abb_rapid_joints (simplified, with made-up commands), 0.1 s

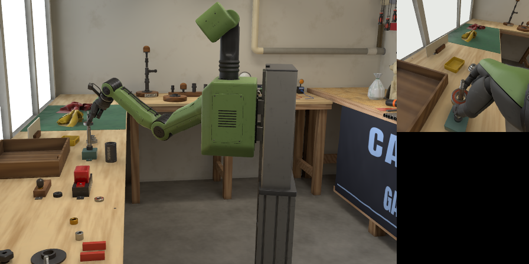R joints 53 27 73 -86 64, 700 -441 168, 44 15 -88, 34 -94 1, 23, tips 16 21 125, 15 72 126, 6 45 63, -10 43 56. Torso joints 659. Base. Camera -51 1404 565, 14 -97 -22, -99 -14 1
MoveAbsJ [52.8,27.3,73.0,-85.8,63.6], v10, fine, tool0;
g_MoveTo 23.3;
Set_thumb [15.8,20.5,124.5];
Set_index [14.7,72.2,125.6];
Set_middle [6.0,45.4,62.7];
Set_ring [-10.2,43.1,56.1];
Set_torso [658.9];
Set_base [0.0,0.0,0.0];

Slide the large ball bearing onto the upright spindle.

MoveAbsJ [48.9,27.1,72.2,-81.5,65.5], v300, fine, tool0;
g_MoveTo 8.3;
Set_thumb [15.8,25.5,123.5];
Set_index [15.7,66.2,124.6];
Set_middle [6.0,44.4,63.7];
Set_ring [-10.2,43.1,57.1];
